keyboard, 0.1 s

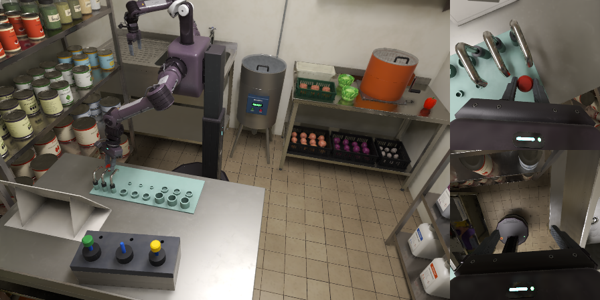R -548 755 1936, 0 100 0, 20 0 98, 110. L -527 1041 1108, -22 94 -26, -77 0 63, 32. Base. Camera 1109, 4 63 78, 100 -6 0

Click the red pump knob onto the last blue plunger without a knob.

L> r19 x32
